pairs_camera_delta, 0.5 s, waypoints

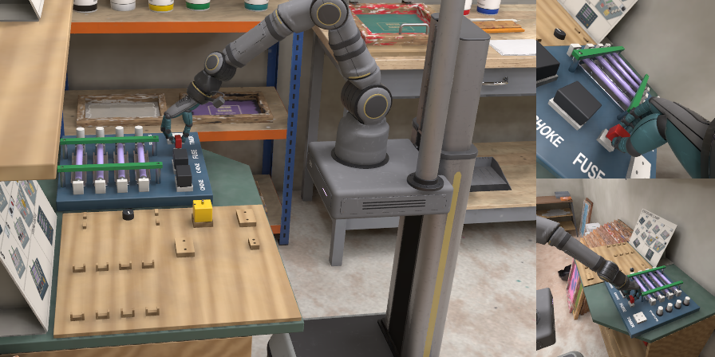R -230 -102 2107, -5 89 46, -99 3 -16, 12, tips 12 27 104, 18 50 106, 3 52 105. Base. Camera 969, 5 -89 -46

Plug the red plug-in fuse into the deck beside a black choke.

position x=-1 y=+6 z=+3 rotation rx=-0.1 ry=+0.2 rz=+0.1 grip=-12 thumb thumb_x=+1 thumb_y=+14 thumb_z=-4 index index_x=-1 index_y=-10 index_z=-4 middle middle_x=+1 middle_y=-3 middle_z=-2 | base forward=+0 left=+0 turn_left=+0.0
